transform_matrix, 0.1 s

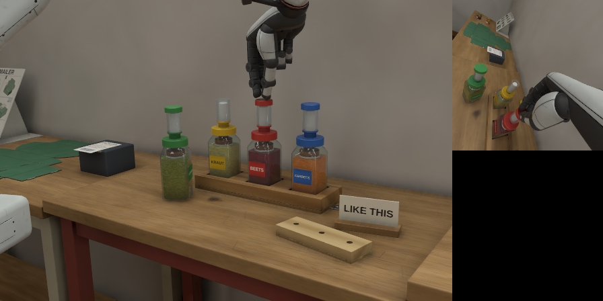R 567 -456 247, 7 5 -100, 82 57 8, 2, tips 22 54 177, 34 76 179, 9 78 178, -14 57 94, -30 55 85. Base. Camera -568 -695 393, 93 27 -24, 27 -96 -3
matrix: -0.572 0.817 0.071 0.567 0.820 0.571 0.046 -0.456 -0.003 0.084 -0.996 0.247; gripper: 0.002; thumb: 0.022 0.054 0.177; index: 0.034 0.076 0.179; middle: 0.009 0.078 0.178; ring: -0.014 0.057 0.094; little: -0.030 0.055 0.085
base: 0.000 0.000 0.000

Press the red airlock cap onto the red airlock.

matrix: -0.572 0.817 0.071 0.567 0.820 0.571 0.046 -0.456 -0.003 0.085 -0.996 0.245; gripper: 0.000; thumb: 0.021 0.059 0.177; index: 0.034 0.074 0.178; middle: 0.009 0.074 0.178
